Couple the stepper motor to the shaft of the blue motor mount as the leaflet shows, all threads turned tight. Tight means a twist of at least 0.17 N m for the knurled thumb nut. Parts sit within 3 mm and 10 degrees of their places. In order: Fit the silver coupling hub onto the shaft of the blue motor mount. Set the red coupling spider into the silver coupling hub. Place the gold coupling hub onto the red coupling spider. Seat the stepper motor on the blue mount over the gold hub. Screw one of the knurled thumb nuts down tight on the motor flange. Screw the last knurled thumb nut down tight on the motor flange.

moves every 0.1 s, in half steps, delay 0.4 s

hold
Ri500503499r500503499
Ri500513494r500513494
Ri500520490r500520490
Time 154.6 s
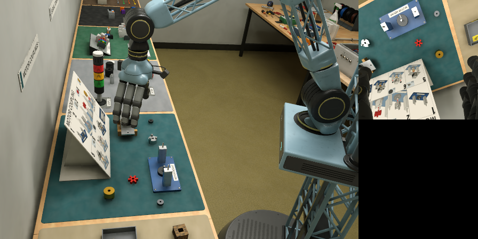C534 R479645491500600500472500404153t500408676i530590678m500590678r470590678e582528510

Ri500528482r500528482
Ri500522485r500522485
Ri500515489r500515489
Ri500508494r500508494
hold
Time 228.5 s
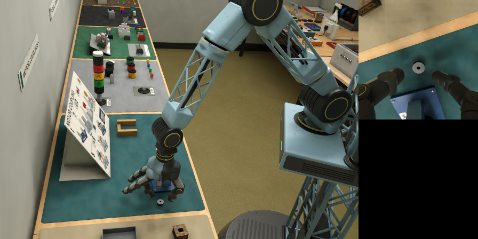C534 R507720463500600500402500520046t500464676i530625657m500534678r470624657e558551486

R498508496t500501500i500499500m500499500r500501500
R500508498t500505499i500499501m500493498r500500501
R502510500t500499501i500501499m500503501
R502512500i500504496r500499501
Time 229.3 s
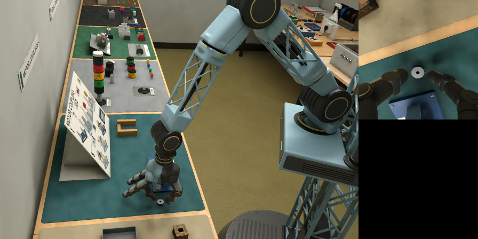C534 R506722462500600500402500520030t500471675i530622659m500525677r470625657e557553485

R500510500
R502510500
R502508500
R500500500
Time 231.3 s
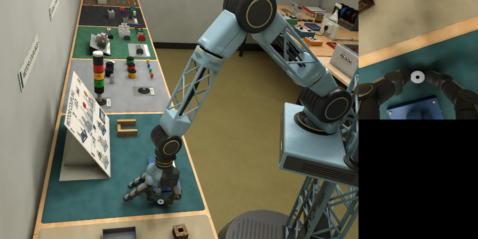C534 R506726462500600500402500520021t500475675i530620662m500520677r470622660e555555484

R500430500t500508498i500494504r500492505
R498414500i500498501r500493504
R500410502i500496502r500497502
R500412506500498500500r500496502
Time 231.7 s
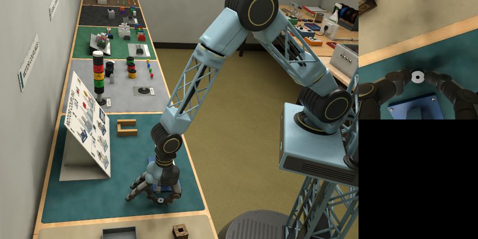C534 R506723462500600500402500520020t500477675i530611668m500520677r470612667e556554484

R502416514500494500500
R507432534500484498500i500496502r500498501
R511452556500474498500i500496502r500497501
R515474582500464498500
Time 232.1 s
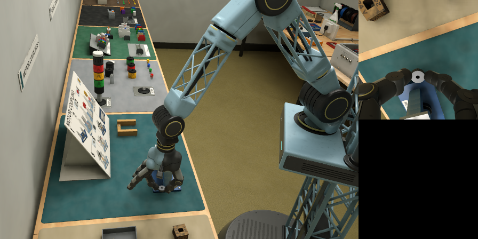C534 R506706462500600500402500520020t500477675i530605672m500520677r470605672e565544488

R518490592500458500500i500496502r500497501
R517502580500464500500r500496502
R513510556500476498500i500497501r500495502
R506514528500486498500
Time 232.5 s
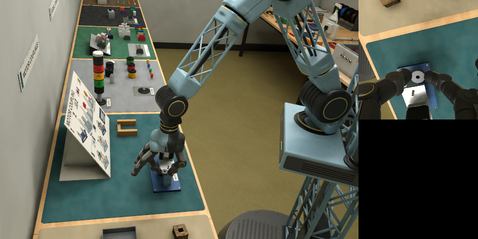C534 R508694470500600500400500506020t500477675i530600674m500520677r470601674e574535495

R502516512
Rt500508497i500498500
hold
hold
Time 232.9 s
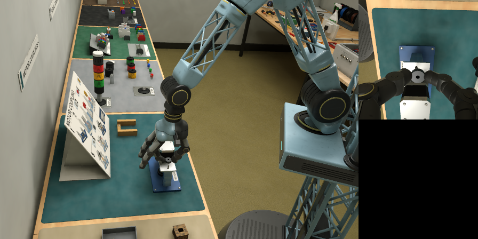C534 R511695485500600500401500484020t500477675i530597676m500520677r470596676e576533507

hold
R502502500
R504506502
R504508502
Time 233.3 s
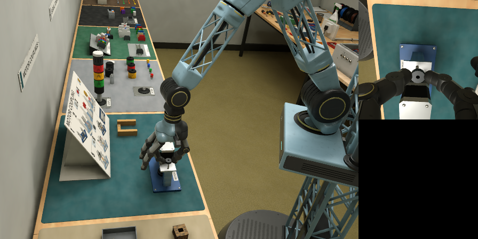C534 R511696486501600500402501482020t500477675i530594676m500520677r470594676e574534508

R502510502
R500510500
R500510500
R500508500
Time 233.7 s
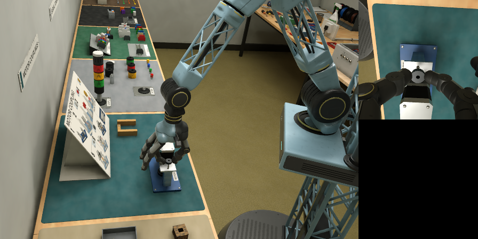C534 R512697486501600500402501483020t500477675i530594676m500520677r470594676e574534507

R500508500
R500510500
R500510502
R500510502
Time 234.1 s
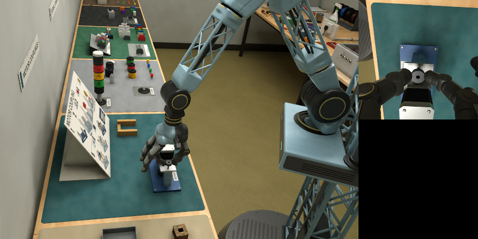C534 R512699486501600500402501483020t500477675i530594676m500520677r470594676e573535507

R500510500
R500510500
R500510500
R500500500
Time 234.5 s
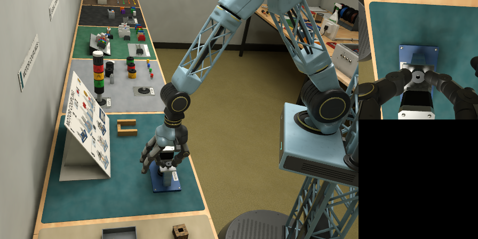C534 R512701486501600500402501483020t500477675i530594676m500520677r470594676e571536507

R500498500
hold
hold
hold
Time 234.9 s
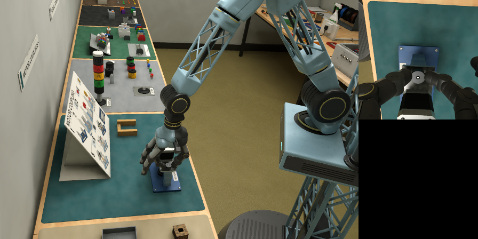C534 R512703486501600500402501483019t500477675i530594676m500520677r470594676e570537507

hold
Rt500507498m500489496
R500502500t500503499m500495498
Rt500499500m500501500
hold
Rt500499500m500501500
Rt500499500m500501500
R500498494t500498500i500504498m500503500r500504498
R502496484t500498500
R506496474t500498500
R512498472t500499500i500508496r500508496
R532500487i500517491r500515492
